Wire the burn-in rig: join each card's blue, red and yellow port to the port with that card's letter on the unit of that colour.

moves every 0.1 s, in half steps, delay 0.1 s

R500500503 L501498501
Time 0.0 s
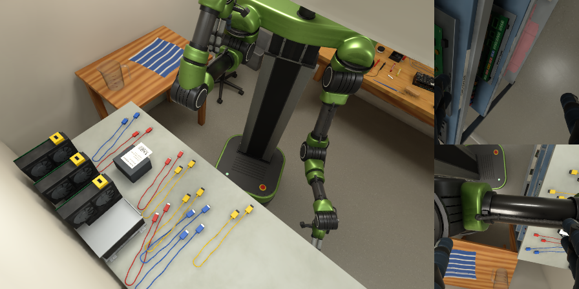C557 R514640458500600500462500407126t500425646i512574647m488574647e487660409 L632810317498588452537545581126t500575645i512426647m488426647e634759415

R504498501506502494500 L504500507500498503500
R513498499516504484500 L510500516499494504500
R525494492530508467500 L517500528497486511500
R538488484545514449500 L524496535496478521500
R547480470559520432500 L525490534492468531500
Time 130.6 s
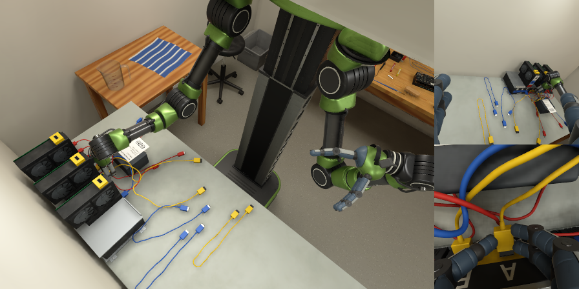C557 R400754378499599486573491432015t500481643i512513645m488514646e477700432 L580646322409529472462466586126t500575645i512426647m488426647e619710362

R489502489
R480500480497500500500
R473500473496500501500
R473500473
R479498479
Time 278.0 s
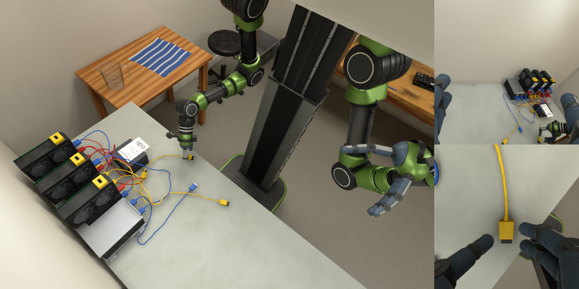C557 R484756407507600499514500599030t500476645i512523647m488523647e550695478 L588626312408529472463466586126t500575645i512426647m488426647e628691352

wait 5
R499500501
hold
hold
hold
R500518503500504500500
R500534503500508500500
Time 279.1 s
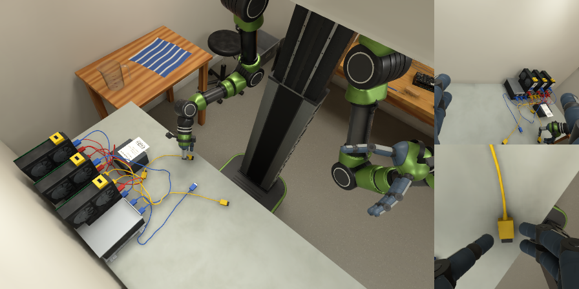C557 R484757407509600499516500599030t500476645i512523647m488523647e550696477 L588626312408529472463466586126t500575645i512426647m488426647e628691352

R500544503
R500542503
R500530503
hold
hold
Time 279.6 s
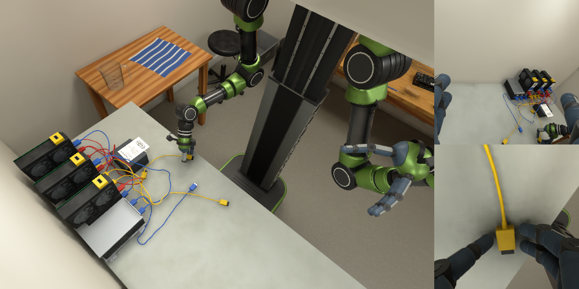C557 R484763407509600498520500598030t500476645i512523647m488523647e550696477 L588626312408529472463466586126t500575645i512426647m488426647e628690352

Rt500504500i500495500m500495500
hold
Rt500504500m500495500
Rt500504500m500495500
Rt500504500i500496500m500496500
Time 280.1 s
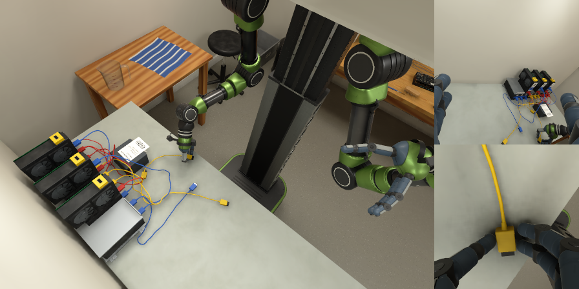C557 R484763407509600499520499598023t500480645i512521646m488518647e550696477 L588626313408529472463466586126t500575645i512426647m488426647e628691352

Rt500499500m500499500
Rt500499500i500496501
hold
Ri500496500
Ri500496500
Rt500513495i500491497m500489496
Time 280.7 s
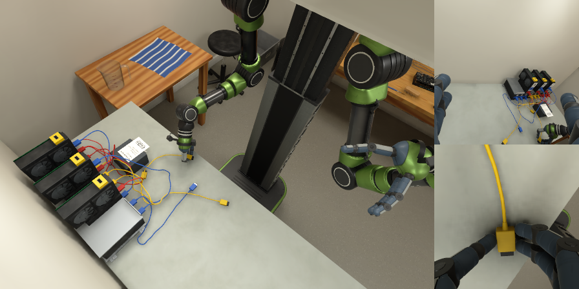C557 R484763407509600499520500598021t500480645i512518646m488517647e550696477 L589626313408529472463466586126t500575645i512426647m488426647e628691352

Rt500526488i500482493m500479491
R500504500t500534480i500474488m500472486
Rt500532481
R500500500t500530482m500472486
R500492500t500529483
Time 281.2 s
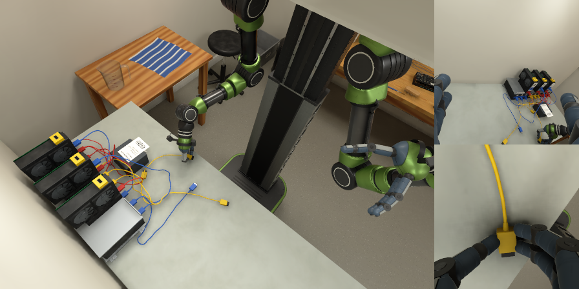C557 R484764407509600499520500598015t500484643i512517645m488516646e550696477 L588626313408529472463466586126t500575645i512426647m488426647e628691352

R500480500
R499468501
R500460503
R500458503
R501464504
